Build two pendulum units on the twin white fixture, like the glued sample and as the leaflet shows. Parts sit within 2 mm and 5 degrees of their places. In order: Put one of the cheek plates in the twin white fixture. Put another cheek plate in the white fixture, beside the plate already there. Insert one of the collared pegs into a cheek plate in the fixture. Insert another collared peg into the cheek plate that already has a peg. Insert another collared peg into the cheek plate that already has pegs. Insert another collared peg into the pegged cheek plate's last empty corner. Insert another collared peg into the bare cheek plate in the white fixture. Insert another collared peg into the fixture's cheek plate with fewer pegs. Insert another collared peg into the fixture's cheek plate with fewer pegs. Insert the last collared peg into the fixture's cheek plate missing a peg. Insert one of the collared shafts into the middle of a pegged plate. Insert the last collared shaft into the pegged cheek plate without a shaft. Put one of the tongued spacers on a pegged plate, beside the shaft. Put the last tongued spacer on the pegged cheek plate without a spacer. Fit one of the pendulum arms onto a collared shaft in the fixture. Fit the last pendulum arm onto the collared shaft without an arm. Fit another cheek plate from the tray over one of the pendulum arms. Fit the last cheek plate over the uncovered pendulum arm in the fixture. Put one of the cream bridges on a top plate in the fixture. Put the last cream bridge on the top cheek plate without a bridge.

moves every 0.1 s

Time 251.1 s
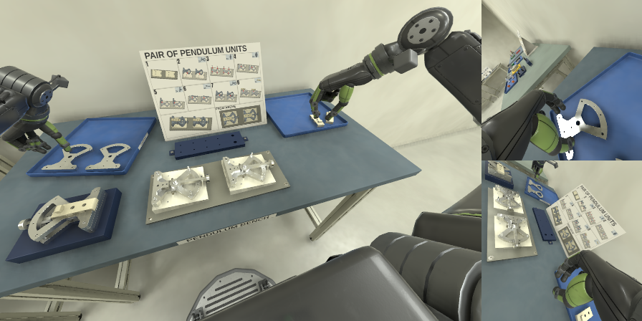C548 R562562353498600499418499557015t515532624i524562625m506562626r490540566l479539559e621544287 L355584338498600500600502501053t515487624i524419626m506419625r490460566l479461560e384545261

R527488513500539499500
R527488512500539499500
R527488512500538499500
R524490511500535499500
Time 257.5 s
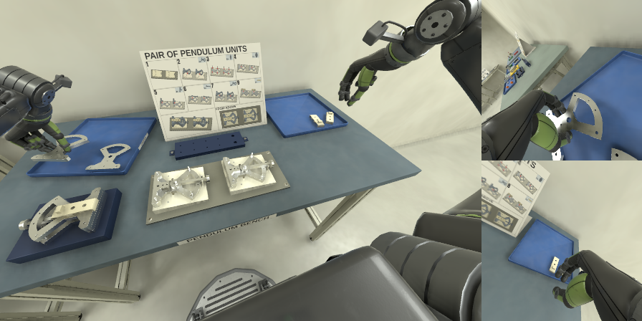C548 R579555362500600500491500600015t515532624i524562625m506562626r490540566l479539559e622545285 L360583337498600500600502497032t515477624i524429625m507429625r490457555l478458551e384546260

L546490494500511500500e495495493
L556495493499514500500
L560495493499516500500
L561494493499516500500
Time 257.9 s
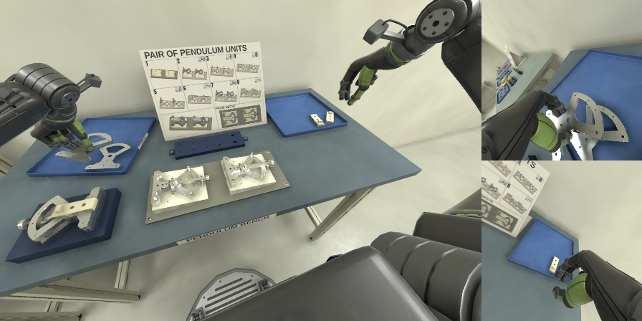C548 R579554362499600500491500600015t515532624i524562625m506562626r490540566l479539559e622544285 L384580335497600500597503476032t515477624i524429625m507429625r490457555l478458551e382544258

L561495493499515500500e505493506
L561495493500515499500e508479507
L561494493500516499500e511472508
L562495493499516500500e515475512
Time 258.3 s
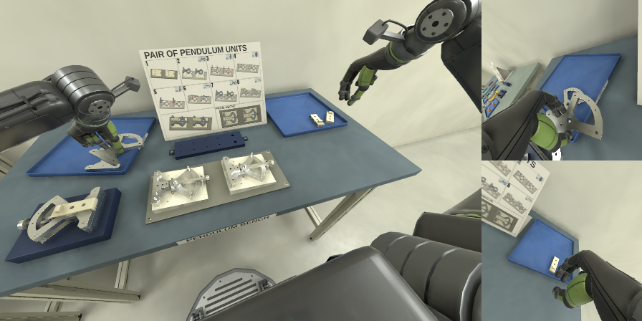C548 R579555362499600500491500600015t515532624i524562625m506562626r490540566l479539559e622544285 L410578333497600500589503455032t515477624i524429625m507429625r490457555l478458551e385537261

L562494493499516500500e519475515
L561495493499516499500e521479516
L559495493499515499500e523486518
L560495493499515500500e526488520
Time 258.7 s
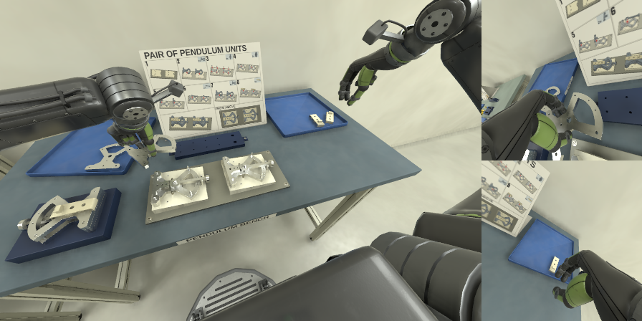C548 R579555362500600500491500600015t515532624i524562625m506562626r490540566l479539559e621544285 L437577330496600499576502435032t515477624i524429625m507429625r490457555l478458551e394529268

L560494493499516500500e530481518
L560494492499516499500e532484518
L560494492499515499500e532490518
L560494493499515500500e536493519
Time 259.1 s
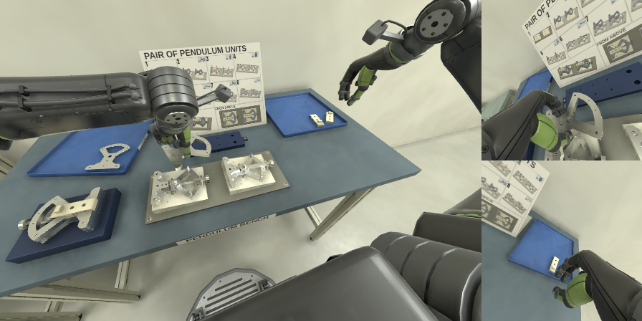C548 R579555362499600500491500600015t515532624i524562625m506562626r490540566l479539559e621544285 L463575328496600498559501419032t515477624i524429625m507429625r490457555l478458551e407523276

L560495493500516500500e538495518
L560495493500516499500e539496516
L559494493499515499500e541496514
L554497493499514500500e539498511
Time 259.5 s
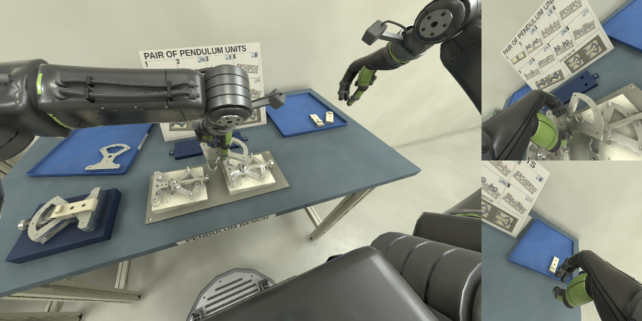C548 R579555362500600500491500600015t515532624i524562625m506562626r490540566l479539559e621544285 L489573325495600498539500408032t515477624i524429625m507429625r490457555l478458551e424521283

L545502494500512500500
L530506495500508499500
L515509497500504499500
L504508498
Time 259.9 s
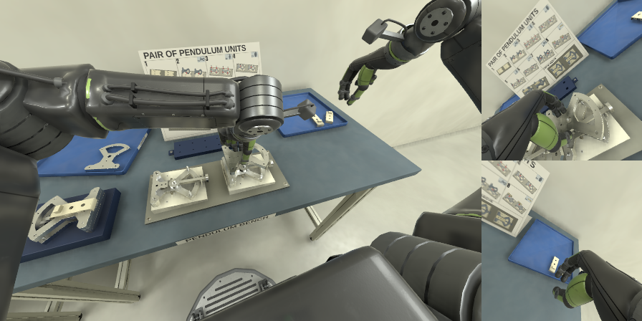C548 R579554362499600500491500600015t515532624i524562625m506562626r490540566l479539559e621544286 L500577324495600498529499404032t515477624i524429625m507429625r490457555l478458551e434522286

hold
hold
hold
L500499499
hold
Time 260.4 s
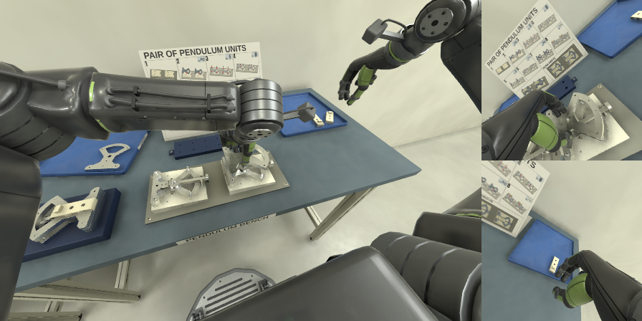C548 R579554362499600500491500600015t515532624i524562625m506562626r490540566l479539559e621544286 L501577324495600498529500404032t515477624i524429625m507429625r490457555l478458551e434523286

hold
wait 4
L498503497
L498508496501500500500
L498509497
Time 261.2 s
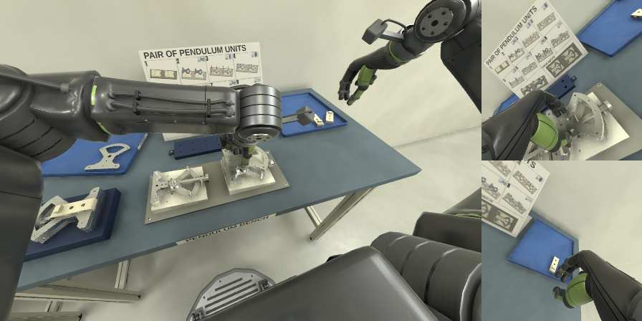C548 R579554362499600500491500600015t515532624i524562625m506562626r490540566l479539559e621544285 L500579324495600499529500404032t515477624i524429625m507429625r490457555l478458551e434524287

L498507498501500500500
L499504498
hold
hold
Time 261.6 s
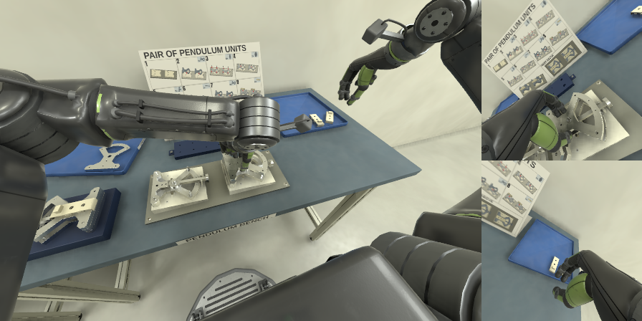C548 R579554362499600500491500600015t515532624i524562625m506562626r490540566l479539559e621544285 L500582323495600499529501404032t515477624i524429625m507429625r490457555l478458551e433525287

L499498499
hold
hold
hold
L499498499
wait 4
L499499499
L499501499
L499503498
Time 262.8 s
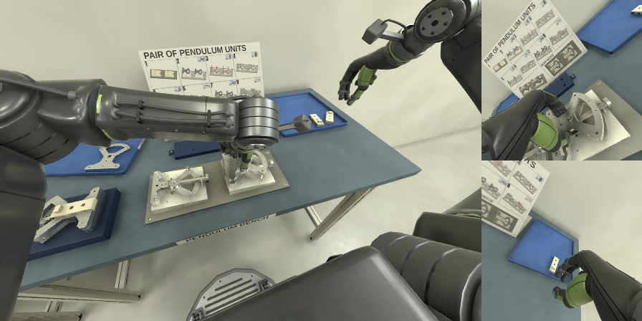C548 R579554362499600500491500600015t515532624i524562625m506562626r490540566l479539559e621544285 L500582324495600499530501404032t515477624i524429625m507429625r490457555l478458551e433525287

L499504498
L499504499
L500498499
hold
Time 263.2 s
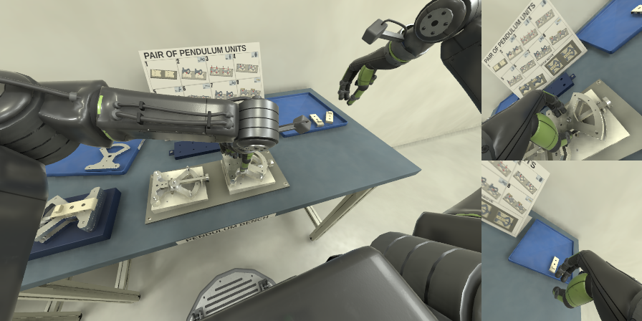C548 R579554362499600500491500600015t515532624i524562625m506562626r490540566l479539559e621544286 L500582324495600499529501404032t515477624i524429625m507429625r490457555l478458551e433525287

hold
L499499499
hold
hold
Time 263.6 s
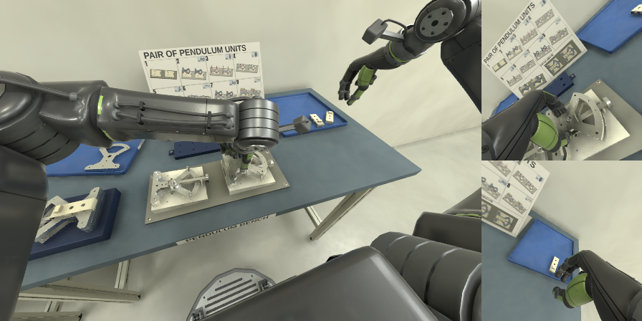C548 R579554362499600500491500600015t515532624i524562625m506562626r490540566l479539559e621544285 L500583323495600499529501404032t515477624i524429625m507429625r490457555l478458551e433525287

hold
hold
L499497499
L500495499
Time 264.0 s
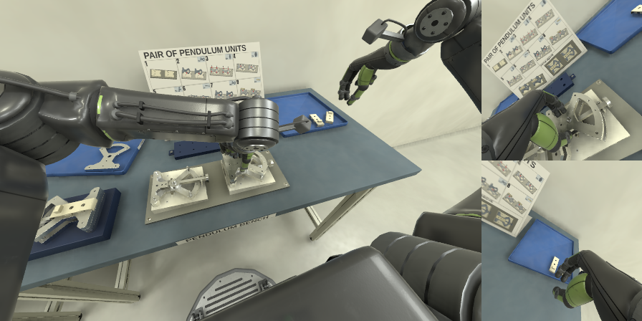C548 R579554362499600500491500600015t515532624i524562625m506562626r490540566l479539559e621544285 L500582323495600499529501404032t515477624i524429625m507429625r490457555l478458551e433525287

hold
hold
L499498498
hold
L499498499
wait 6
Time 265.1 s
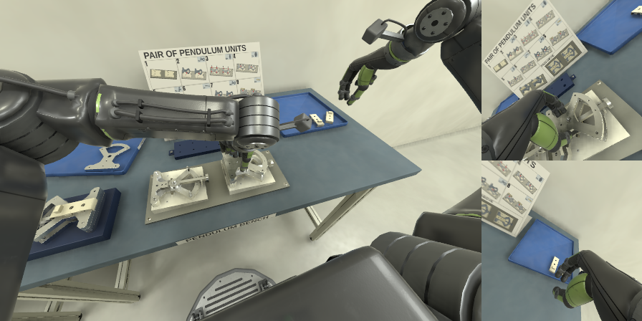C548 R579554362499600500491500600015t515532624i524562625m506562626r490540566l479539559e621544286 L500582323495600499530501404032t515477624i524429625m507429625r490457555l478458551e433525287

L499499498501500500500
L500499498
L500499499501500500500
L499501499
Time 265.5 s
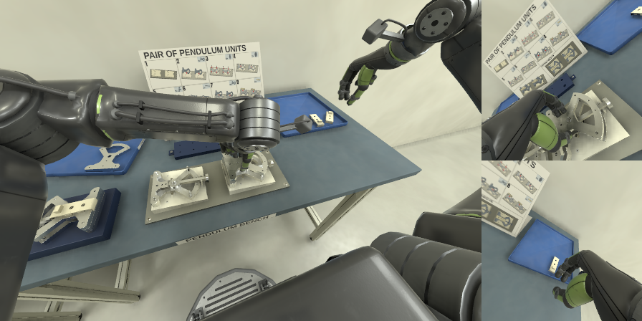C548 R579554362499600500491500600015t515532624i524562625m506562626r490540566l479539559e621544286 L500582323495600500529502404032t515477624i524429625m507429625r490457555l478458551e433525287

L499503499
L499503499
L499503498
L499504498
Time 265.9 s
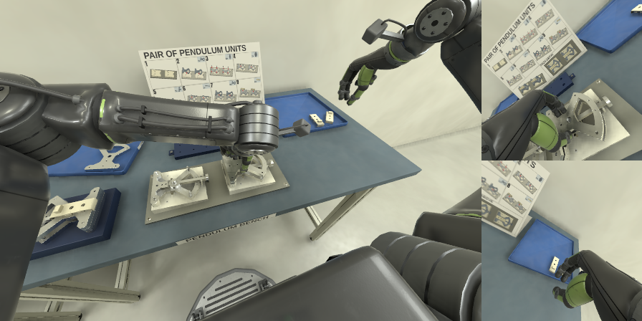C548 R579555362499600500491500600015t515532624i524562625m506562626r490540566l479539559e621544285 L500584323495600500529502404032t515477624i524429625m507429625r490457555l478458551e433526287

L499503499t504472491m499513496
hold
hold
hold
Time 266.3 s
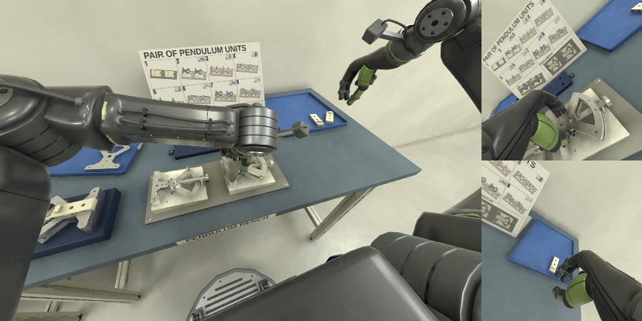C548 R579554362499600500491500600015t515532624i524562625m506562626r490540566l479539559e621544286 L500585323495600500529502404032t515477624i523429625m506429625r490457555l478458551e433527288

hold
hold
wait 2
L500498498500502500500
L501499498
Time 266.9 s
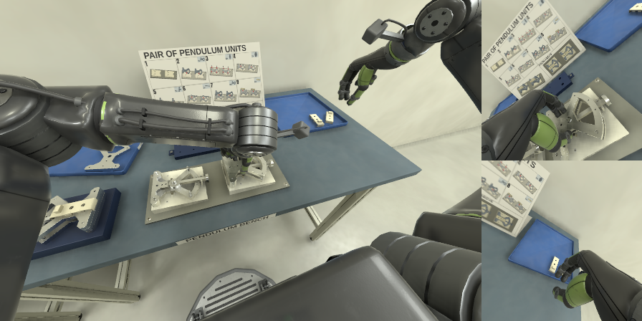C548 R579555362499600500491500600015t515532624i524562625m506562626r490540566l479539559e621544285 L500585323495600500528502404032t515477624i523429625m506430625r490457555l478458551e433527288

hold
L500499499
hold
hold
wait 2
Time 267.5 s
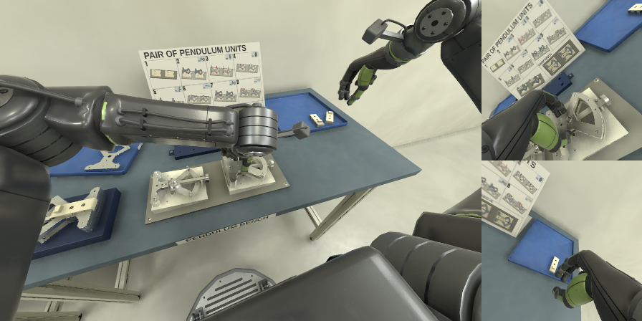C548 R579554362499600500491500600015t515532624i524562625m506562626r490540566l479539559e621544286 L500585323495600500528502404032t515477624i523429625m506430625r490457555l478458551e433527288

hold
Lt502472491
hold
hold
hold
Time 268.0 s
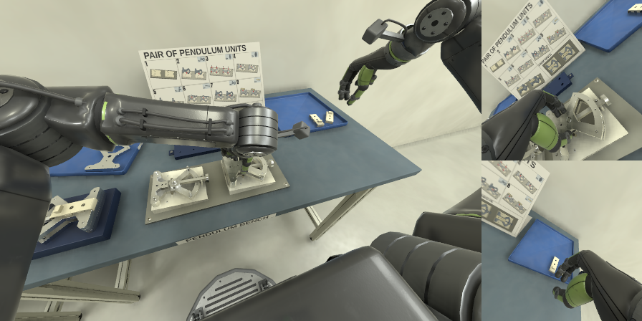C548 R579555362499600500491500600015t515532624i524562625m506562626r490540566l479539559e621544285 L500585323495600500528502404032t515477624i523429625m506429625r490457555l478458551e433527288

L499498499501501500500
L499498499500502499500
L499499499500502499500
hold
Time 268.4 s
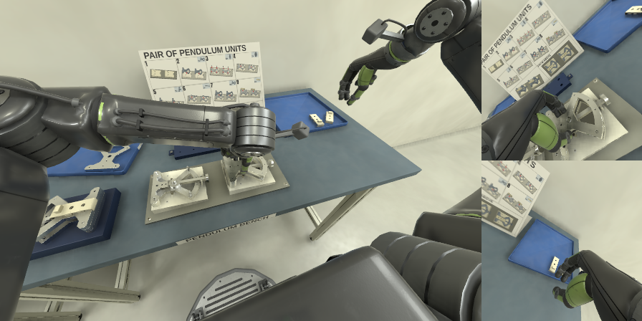C548 R579554362499600500491500600015t515532624i524562625m506562626r490540566l479539559e621544285 L500585323496600500526502403032t515477624i523429625m506430625r490457555l478458551e432527288

hold
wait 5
Lt500485497i500508498m500507498
Lt501500500i500501500m500501500
Lt500502500i500498500m500498500
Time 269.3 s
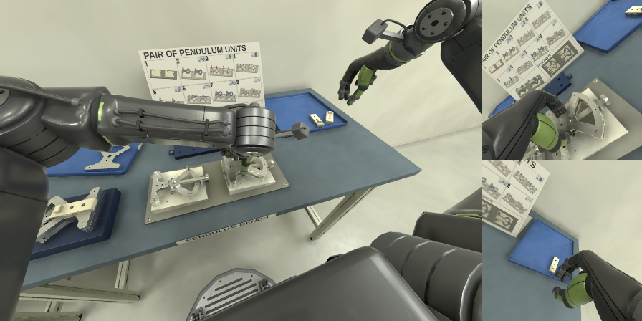C548 R579554362499600500491500600015t515532624i524562625m506562626r490540566l479539559e621544286 L500585323496600501526502403034t515478625i524429625m506429625r490457555l478458551e432527288

Lt500504500i500496500m500496500
Lt500508500i500492500m500491500r500501502l500501501
Li500493500r500502506l501503503
Lt500504500i500497500m500497500r500501504l500501504
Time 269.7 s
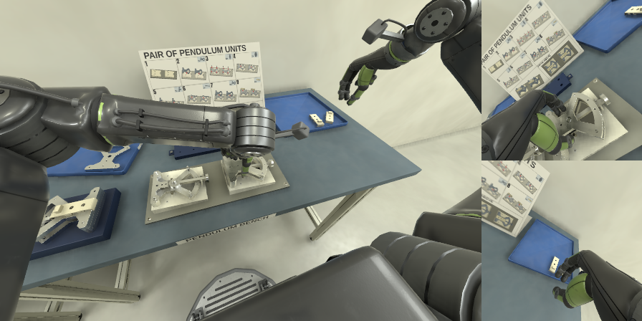C548 R579554362499600500491500600015t515532624i524562625m506562626r490540566l479539559e621544286 L500585323496600501526502403049t515485625i524421626m506421625r490458558l478460552e432527288

Lr500503504l501501503
Lt500499500r500502504l501501505
hold
Ll500500503
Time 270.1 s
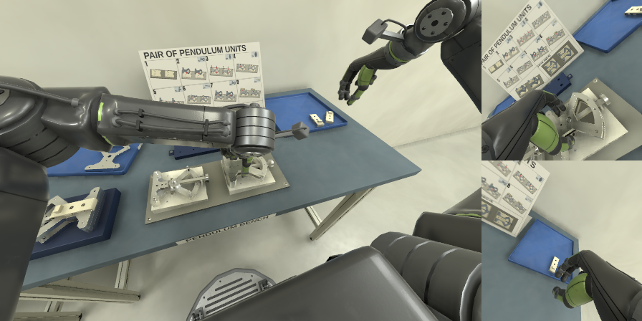C548 R579554362499600500491500600015t515532624i524562625m506562626r490540566l479539559e621544286 L500585323496600501526502403049t515485625i524421626m506421625r490460563l479461558e432527288

Lr500500502
Ll500500501
L499495499t500503500i500498500m500498500
L499489499r500499501
L497482499500499500500i500498500m500498500
